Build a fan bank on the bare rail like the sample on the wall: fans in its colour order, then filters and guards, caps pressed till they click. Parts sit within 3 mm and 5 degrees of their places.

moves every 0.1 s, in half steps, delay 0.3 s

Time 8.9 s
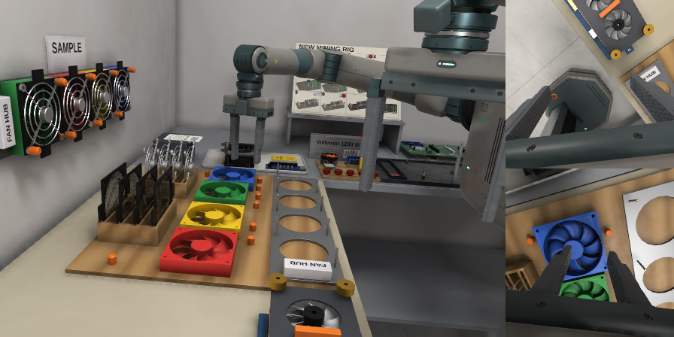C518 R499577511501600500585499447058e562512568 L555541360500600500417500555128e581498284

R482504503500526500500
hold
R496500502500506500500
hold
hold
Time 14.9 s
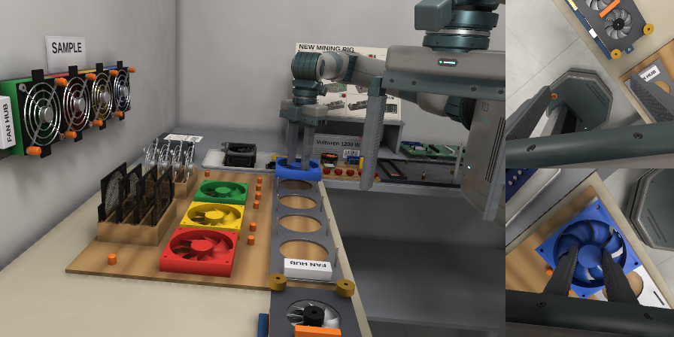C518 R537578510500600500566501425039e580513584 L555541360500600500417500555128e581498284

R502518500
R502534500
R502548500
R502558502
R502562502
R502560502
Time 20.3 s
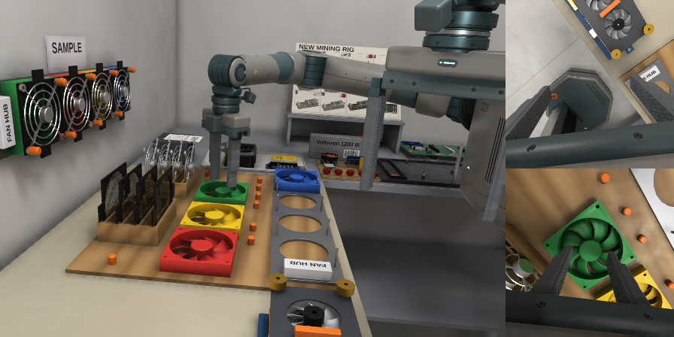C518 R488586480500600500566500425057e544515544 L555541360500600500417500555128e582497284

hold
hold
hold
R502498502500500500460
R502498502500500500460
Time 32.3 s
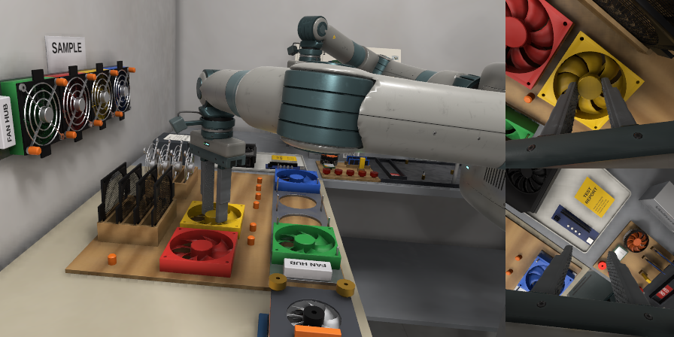C518 R545554557500600500590500544056e613515598 L486586443500600500434500575039e525513367

L586458561
L610480579
L624490588
L631496594
L633498595
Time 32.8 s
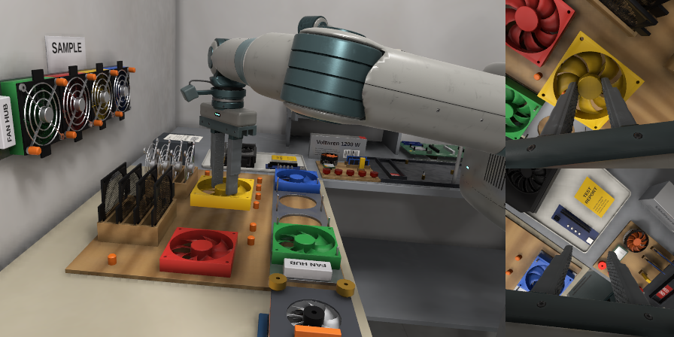C518 R545554557500600500590500544056e613515598 L494573449500600500434500575039e526505370

L633498597
L627498592
L618498583
L599502570
L574512552e509498559
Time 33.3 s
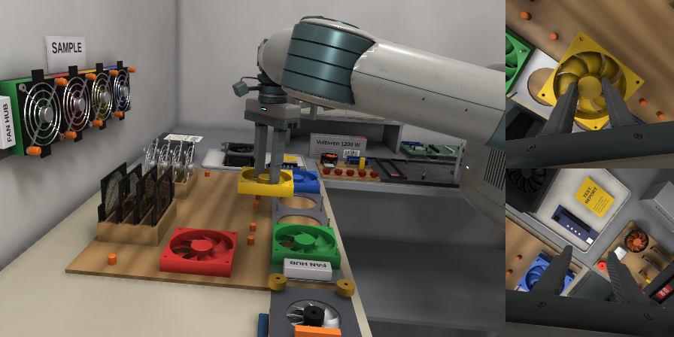C518 R545554557500600500590500544056e613515598 L521572469500600500434500575039e526503384

L550514532
L527512516
hold
hold
hold
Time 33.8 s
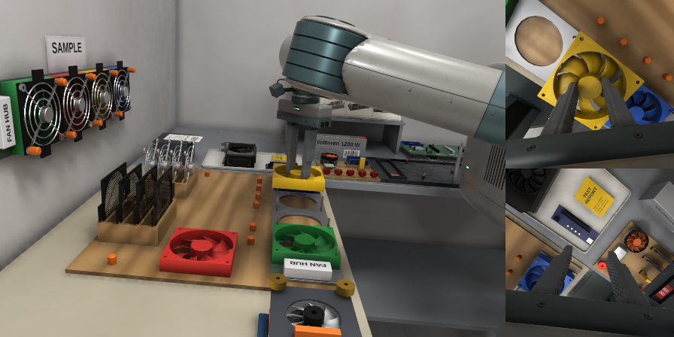C518 R545554557500600500590500544056e613515598 L535574479500600500434500575039e528502395

hold
L502504496
L500510496
L500514496
L500516496
L502516496
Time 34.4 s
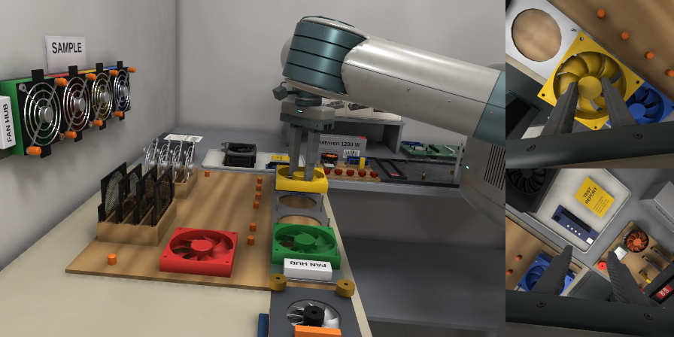C518 R545554557500600500590500544056e613515598 L535576480500600500434500575039e528502395

L502516498
L502514498
hold
hold
hold
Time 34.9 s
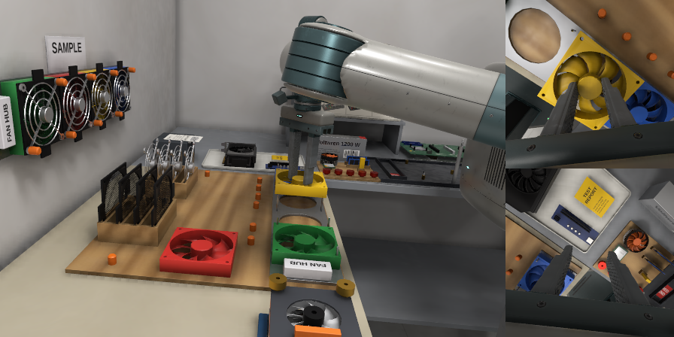C518 R545554557500600500590500544056e613515598 L535578480500600500434500575039e527504395

hold
hold
L500518498
L500534498
L500550498
L502558498
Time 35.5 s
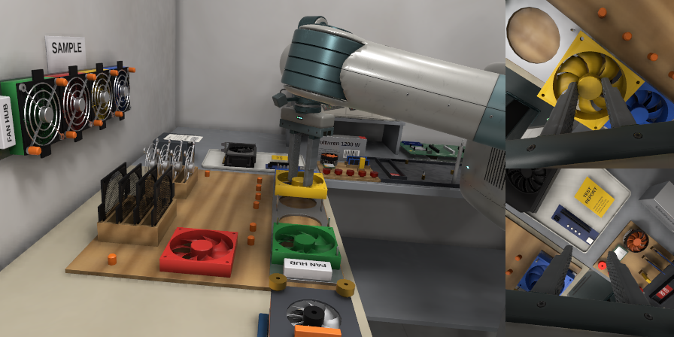C518 R545554557500600500590500544056e613515598 L535579480500600500434500575039e527504395

L502562498
L502560498
L502548498
hold
hold
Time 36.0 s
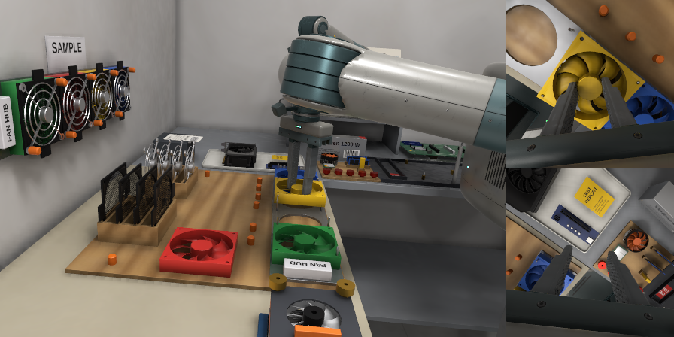C518 R545554557500600500590500544056e613515598 L535586479501600498434502575039e527510397

hold
hold
hold
L500514498
L500502498500500500517
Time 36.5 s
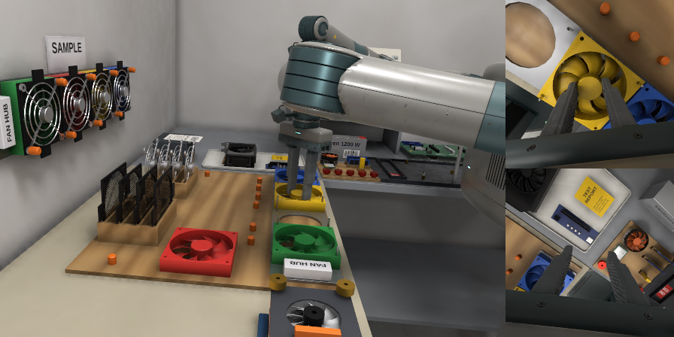C518 R545554557500600500590500544056e613515598 L535588480500600500434500575039e527510396

L500500498
L504500496
hold
L506494494
L504472496
L500446496
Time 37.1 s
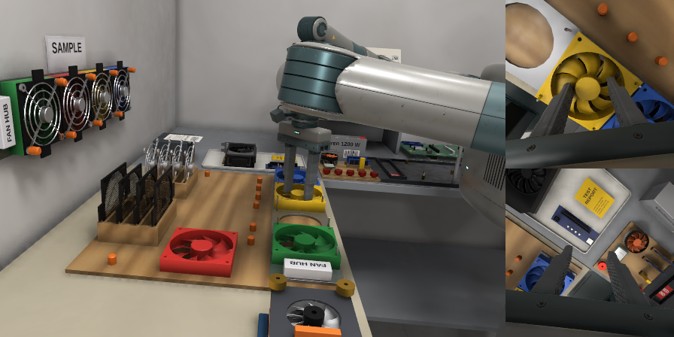C518 R545554557500600500590500544056e613515598 L535588480500600500434500575056e527510395

L491422485
L478414468
L457436436
L435464407
L415490381
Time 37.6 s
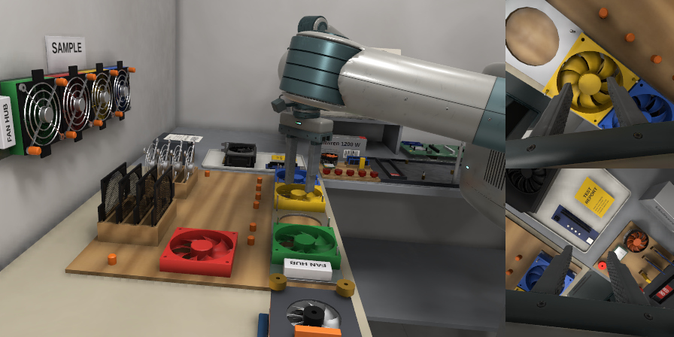C518 R545554557500600500590500544056e613515598 L534578478500600500434500575056e527504393

L404502366
L401508360e498514373
L401510358e504514378
L399510358e509514382
L399510356
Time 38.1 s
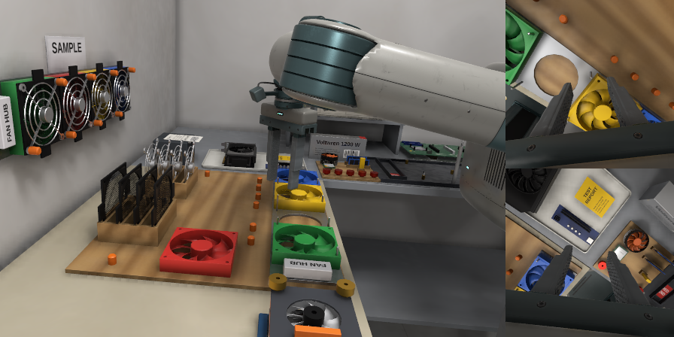C518 R545554557500600500590500544056e613515598 L519575458500600500434500575056e526504372

L397510356
L397510356
L401510360
L408510368
L424508390
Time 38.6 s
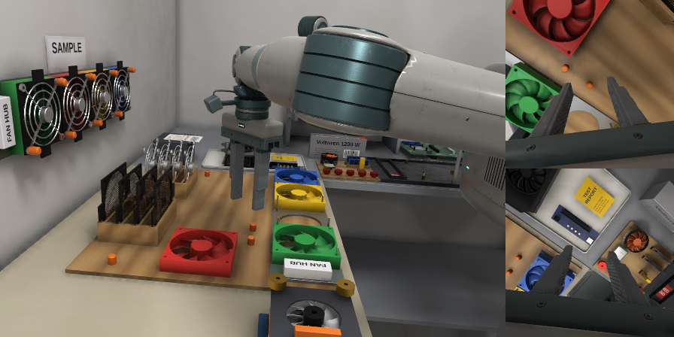C518 R545554557500600500590500544056e613515598 L499577431500600501434500575056e528507350

L442506415
L464502447
hold
hold
hold
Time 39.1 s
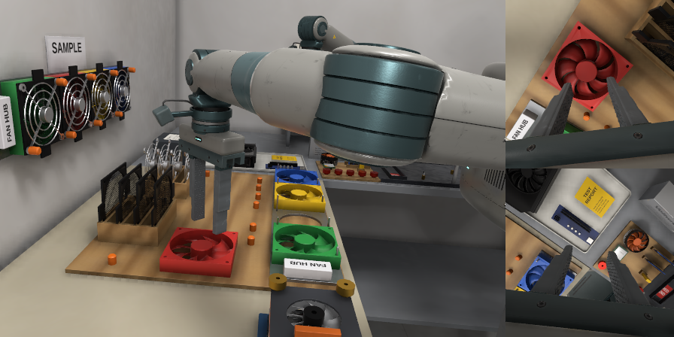C518 R545554557500600500590500544056e613515599 L484579410500600500434500575056e531510339

hold
L502520496
L502542496
L502558496
L502556496e496524504
L502540498e498518502
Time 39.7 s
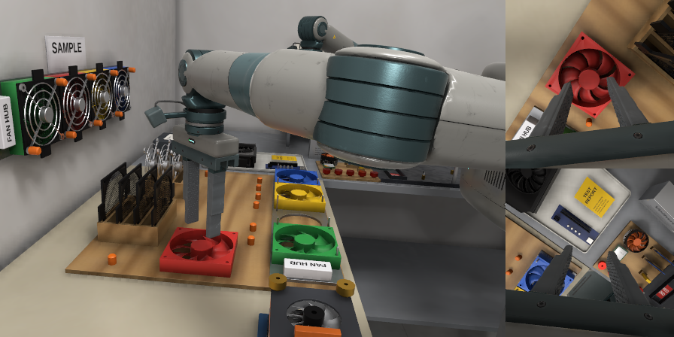C518 R545554557500600500590500544056e613515599 L484580410500600500434500575056e531511338

hold
hold
hold
hold
hold
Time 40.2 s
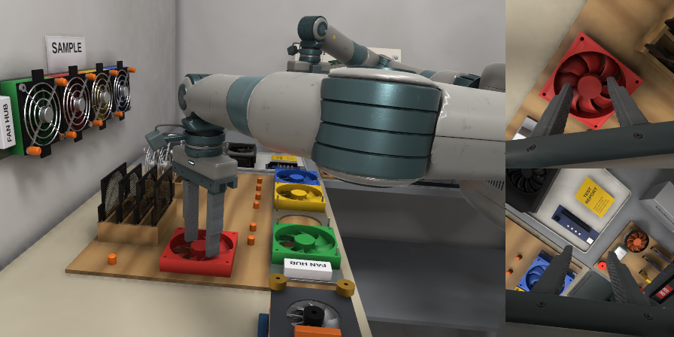C518 R545554557500600500590500544056e613515599 L484588410500600500434500575056e531515338

L502498498500500500460
L502498498500500500460
L502498498500500500460
hold
L500498498500500500460
L500498498500500500490
L500494498500500500490
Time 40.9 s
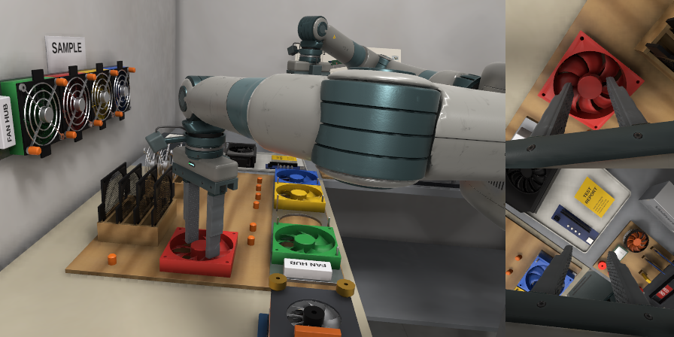C518 R545554557500600500590500544056e613515599 L484588409500600500434500575039e531515338

L502474498500500500490
L504448498
L510418503
L519404512
L544416531
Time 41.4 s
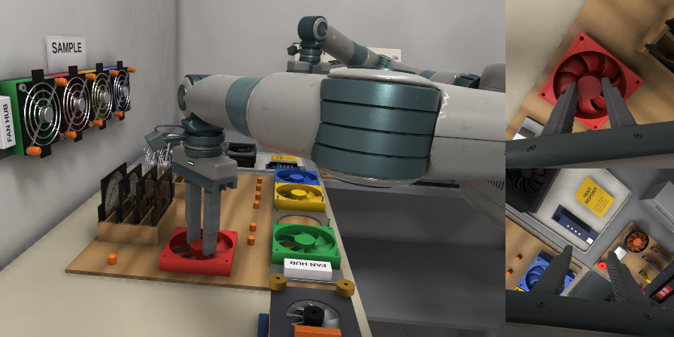C518 R545554557500600500590500544056e613515599 L483586409500600500434500575039e531514338

L572444554
L598472576
L617486589e491480539
L627494598e488480549
L633496599
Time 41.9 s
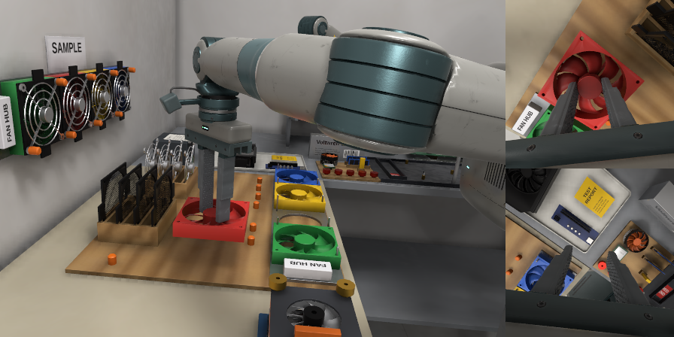C518 R545554557500600500590500544056e613515599 L492573416500600500434500575039e531506340

L633498601
L633498599
L623498594
L612500583
L587508565
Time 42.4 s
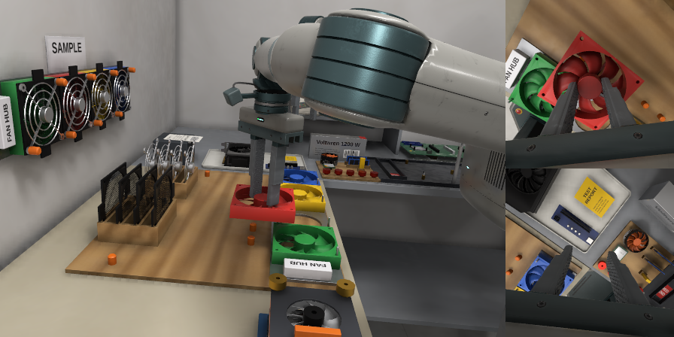C518 R545554557500600500590500544056e613515598 L516572435499600500434500575039e529502351

L565516545
L538516525
hold
hold
L504498500
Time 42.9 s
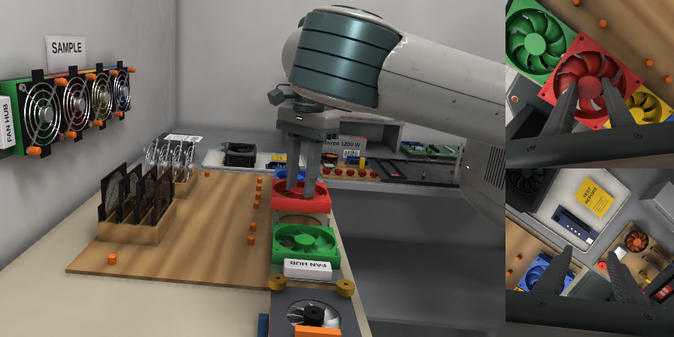C518 R545554557500600500590500544056e613515598 L532574448500600500434500575039e527502363

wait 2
L502504500
L502510500
L502514500e498506502
L502516498e498508502
L502516498e498508500
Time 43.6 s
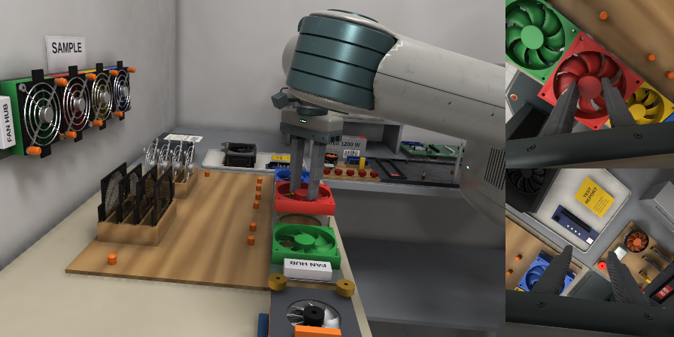C518 R545554557500600500590500544056e613515598 L533575449500600500434500575039e526502364

L502516498e498510502
hold
hold
L502506498
hold
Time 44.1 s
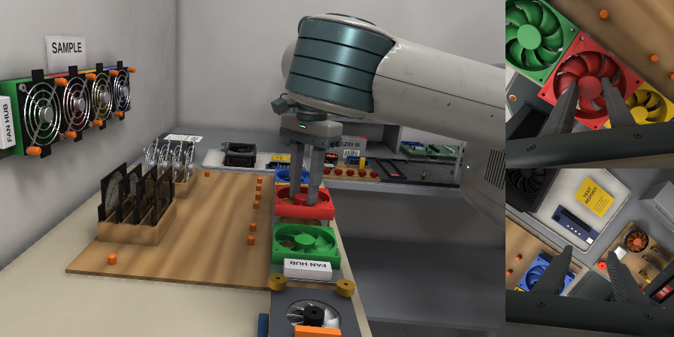C518 R545554557500600500590500544056e613515598 L533578449500600500434500575039e526503364

hold
hold
L502518498
L502534498
L502548498
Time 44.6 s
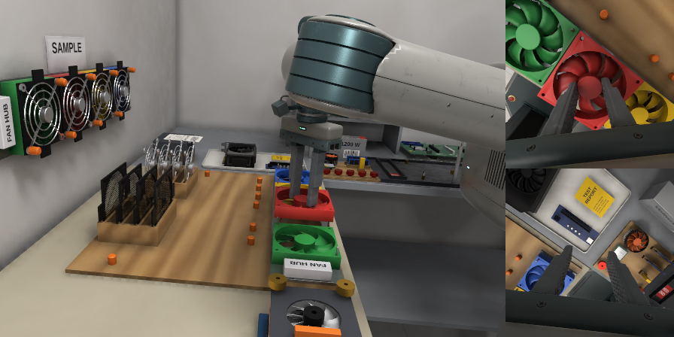C518 R545554557500600500590500544056e613515598 L533579449500600500434500575039e526503364

L502556498
L502558498
L502556498
L502544498
hold
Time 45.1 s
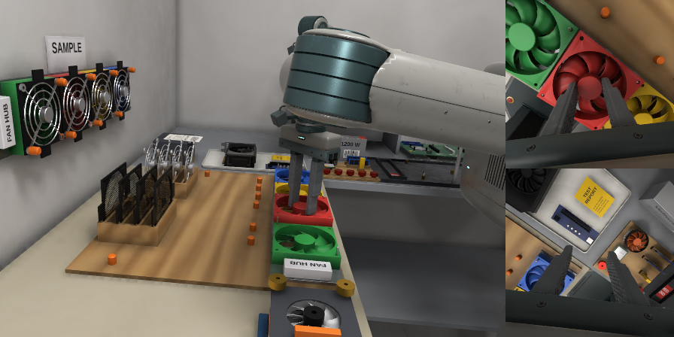C518 R545554557500600500590500544056e613515598 L533585449500600501434499575039e525508364

hold
hold
L502512498
L502502498500502500517
L502500498
hold
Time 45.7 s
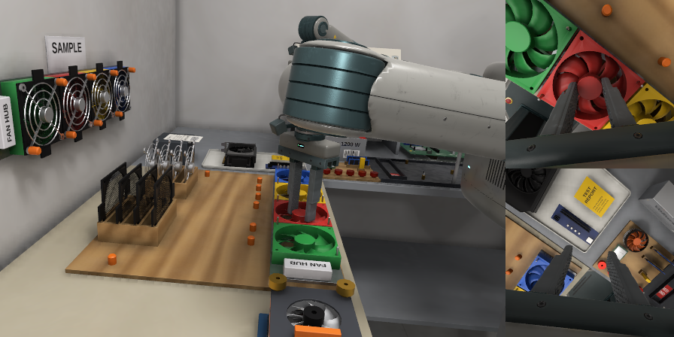C518 R545554557500600500590500544056e613515598 L533588449500600500434500575039e525510365

hold
L504494494
L504474494
L500448496500500502508
L487416493496504506500
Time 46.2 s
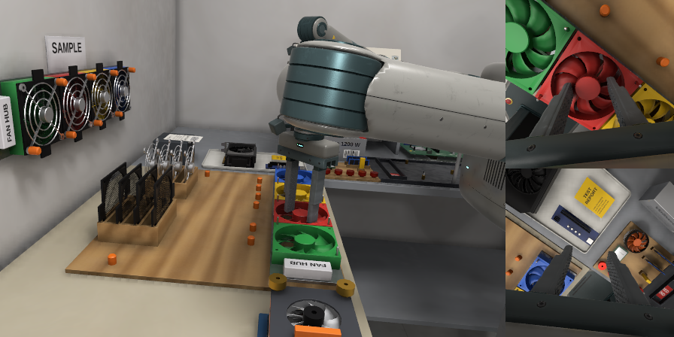C518 R545554557500600500590500544056e613515598 L533588449500600500434500575056e525510365

L469400488491510511521e513428511
L439408479482522523500e515424519
L412428471475532532520e516426525
L392446466473540542500
L380456465470542548514
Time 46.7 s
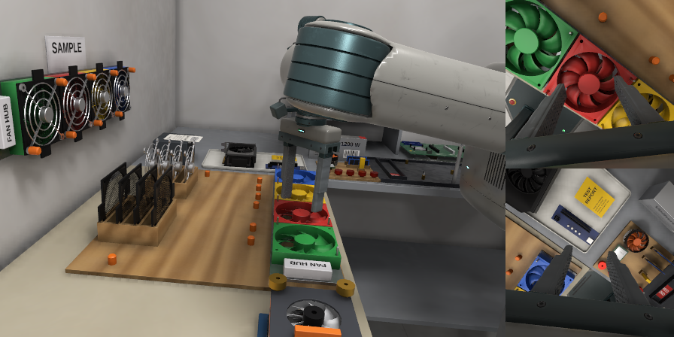C518 R545554557500600500590500544056e613515598 L529574447495600497438500578085e527500365

L374462464474544552500
L372468466476544554509
L372478466480544557500
L372486468482544557500
L372494470486544557500
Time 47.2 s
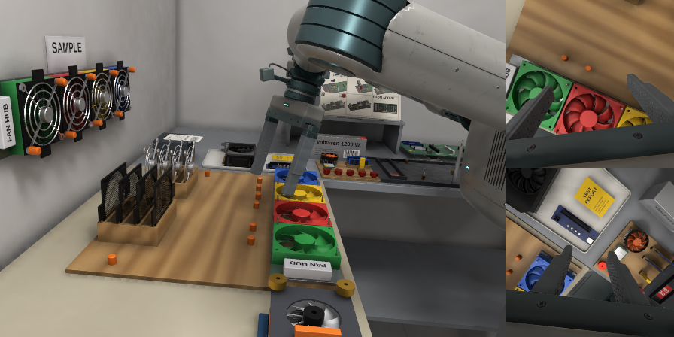C518 R545554557500600500590500544056e613515598 L510566442467593485459500591128e530490367

L376500474488544557500
L381504477494544556500
L393506480496542554500
L413506483499534544500
L435504487499526534500
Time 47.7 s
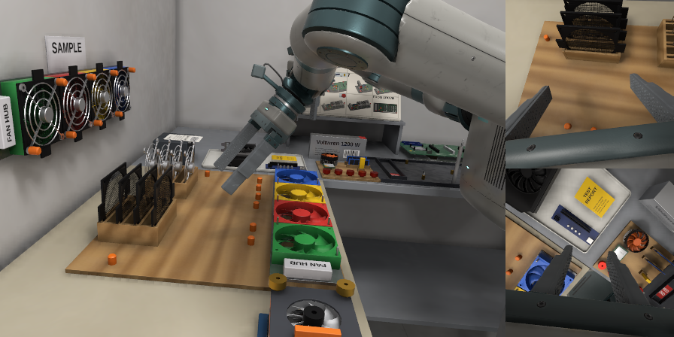C518 R545554557500600500590500544056e613515598 L485564437432573491486500599128e530491360

L462502493500516522500
hold
L494500498
hold
hold
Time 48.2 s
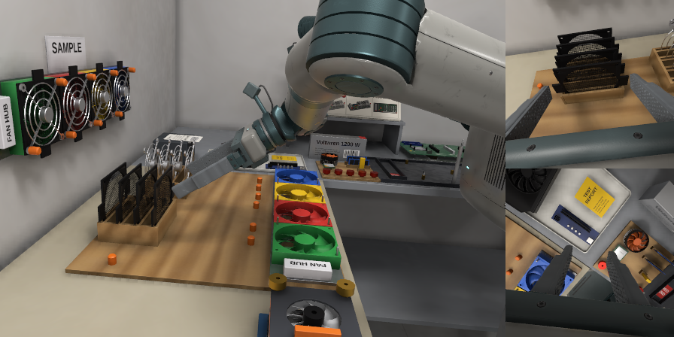C518 R545554557500600500590500544056e613515598 L470565434416554505506501600128e530496352

hold
L484504499e498502504
L468510500e496510506
L458516501e494516506
L460516499e496514506
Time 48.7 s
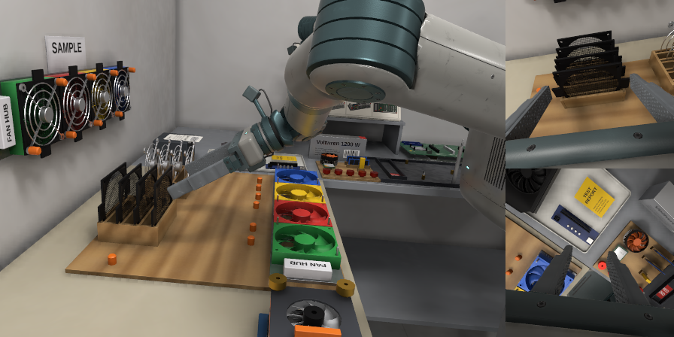C518 R545554557500600500590500544056e613515598 L469566434415553505507500600128e530497352

L472512500
hold
hold
hold
hold
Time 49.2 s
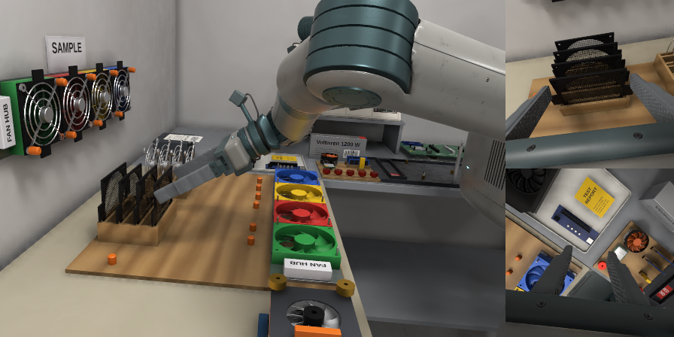C518 R545554557500600500590500544056e613515598 L462569434415553505507500600128e529499353

L502498498502500500460
L502498498502500500460
L502498498500500500460
L502498498500500500490
L502490498500500500490
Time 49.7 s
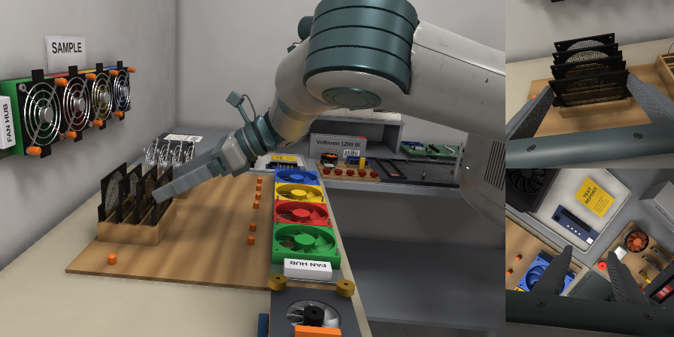C518 R545554557500600500590500544056e613515598 L462569434415553506507500600119e529499353

L502474498500500500490
L502450498
L502428498
L504416500500500498500
L510416503500496494500
L523432514501486486500
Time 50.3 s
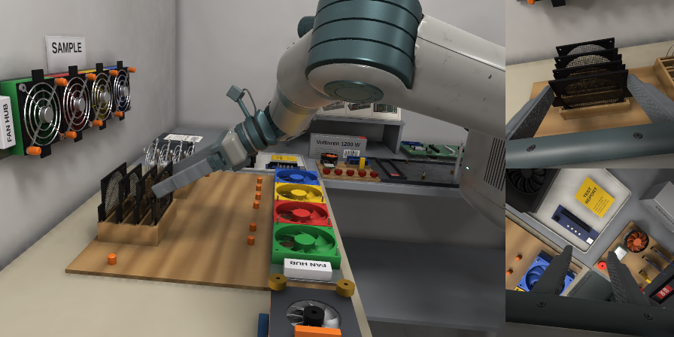C518 R545554557500600500590500544056e613515598 L462563434415553505507500600119e530495352

L542460527502474476500
L563486543503464464500
L578506552503456456500
L588512559506450450500
L595516564510448449500
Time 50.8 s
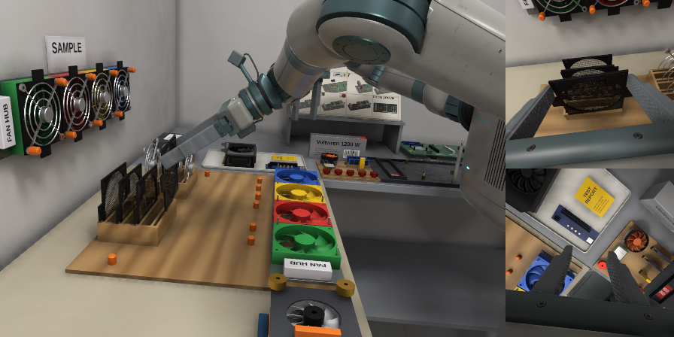C518 R545554557500600500590500544056e613515598 L468552439423564496493499600119e532486359

L599516568514448447500
L599516570518448449500
L599516572522448450500
L597518574526448452500
L596520576530448454500
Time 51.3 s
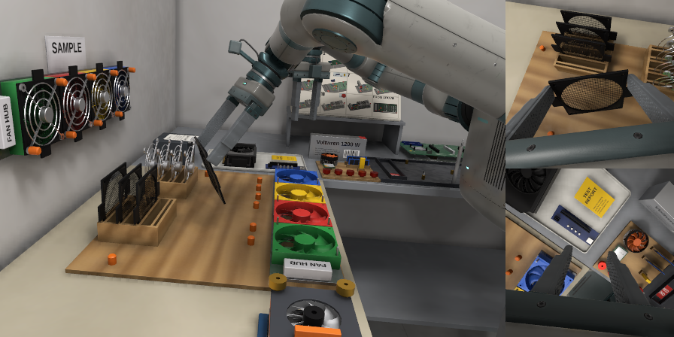C518 R545554557500600500590500544056e613515598 L483555450450584481463499593119e531485380

L596522576531448456500
L596526580535448461500
L594528580537448463500e489544515
L592530583541448465500
L590532583543448467500
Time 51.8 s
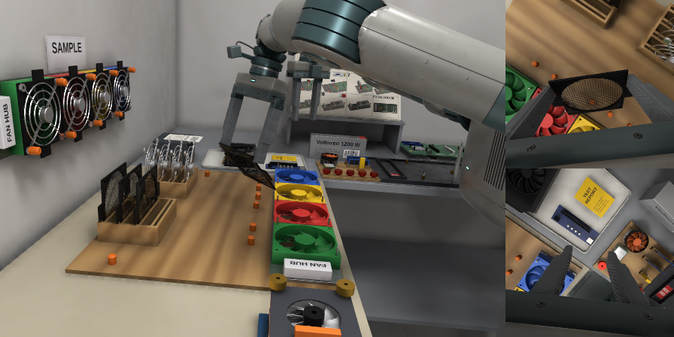C518 R545554557500600500590500544056e613515598 L502559465484598486433499575119e530492390

L588534585547448470500
L586536587548448472500
L586536587550448476500
L584536587552448480500
L580534584551450484500
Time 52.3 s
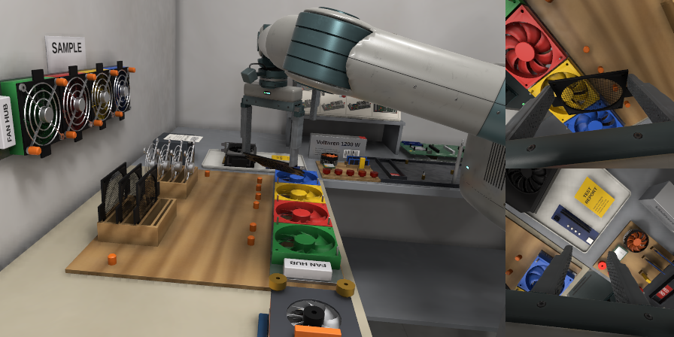C518 R545554557500600500590500544056e613515598 L518566481505599512412499547119e527502388

L574532582551452486500
L565532571545458489500
L550538552535470493500
L534534533522480496500
hold
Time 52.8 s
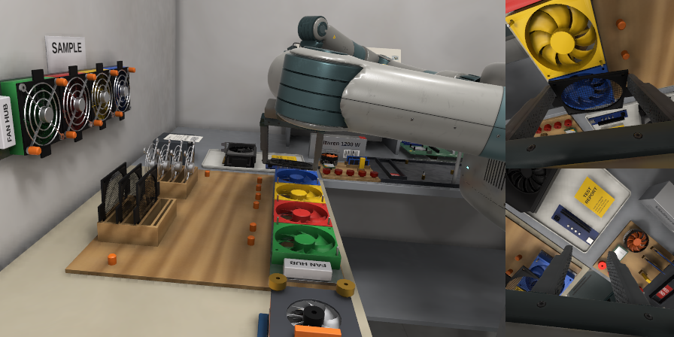C518 R545554557500600500590500544056e613515598 L534574499505588547401499513119e524514382

hold
L504502500
hold
hold
hold
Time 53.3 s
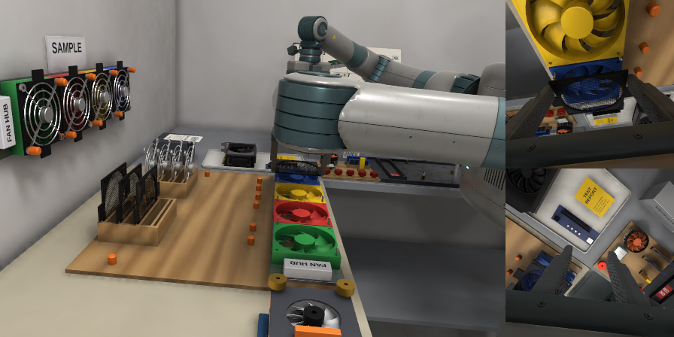C518 R545554557500600500590500544056e613515598 L536578502503584554400500506119e524519381

L502504496
L502510496500502500500
L502518496
L502520496
L502520498
L502518498
L502514498
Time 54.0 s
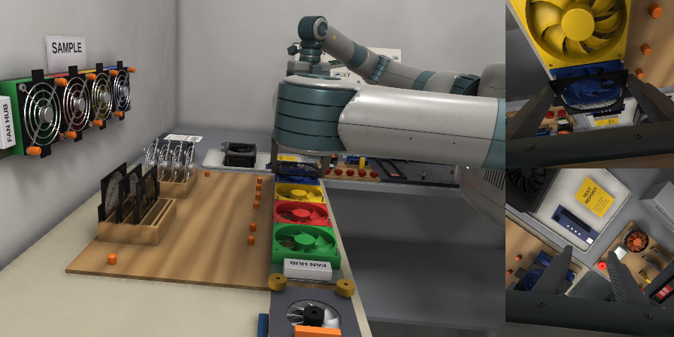C518 R545554557500600500590500544056e613515598 L537580502504584554400500507119e524521381

hold
hold
hold
hold
L502498498500500500510
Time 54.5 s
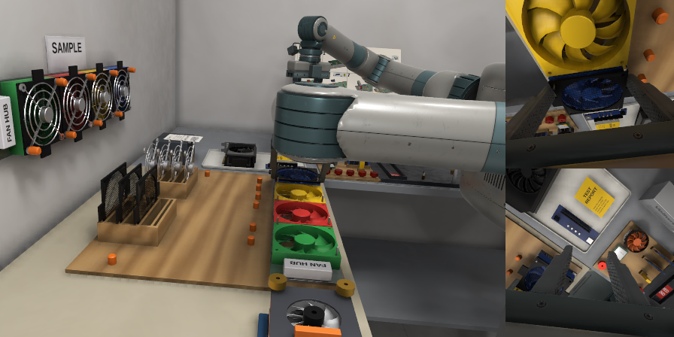C518 R545554557500600500590500544056e613515598 L537583502504584554400500507119e524523381

hold
hold
hold
L502484498e502484506
Re500496500 L500458496
L489438485492508501500
